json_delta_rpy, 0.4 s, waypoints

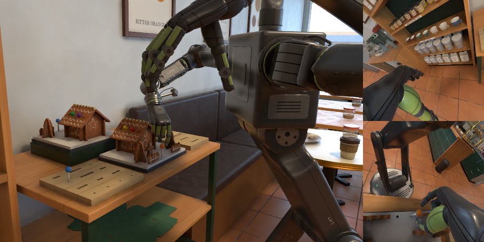R 293 -297 893, 3 -6 -100, -35 93 -7, 14, tips 15 29 124, 20 72 126, 6 45 63, -10 43 57, -21 41 52. L 306 399 1188, 0 0 -100, -100 0 0, 96, tips 15 12 123, 21 -106 124, 4 -106 125, -13 -107 122, -28 -104 102. Base. Camera 382 860 1236, -14 -97 -22, -99 13 2

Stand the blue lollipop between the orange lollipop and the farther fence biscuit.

{"right": {"position": {"x": -1.2, "y": -0.2, "z": 7.4}, "rotation": {"roll": -0.4, "pitch": 0.3, "yaw": 0.0}, "grip": 0.16, "thumb": {"thumb_x": 0.1, "thumb_y": -0.1, "thumb_z": 0.0}, "index": {"index_x": 1.0, "index_y": 2.9, "index_z": 0.0}, "middle": {"middle_x": 0.0, "middle_y": 0.0, "middle_z": -0.1}, "ring": {"ring_x": -0.1, "ring_y": 0.2, "ring_z": -0.2}, "little": {"little_x": -0.1, "little_y": -0.1, "little_z": 0.1}}, "left": {"position": {"x": 0.1, "y": 0.0, "z": 0.0}}, "base": {"forward": 0.2, "left": -0.1, "turn_left": 0.0}}
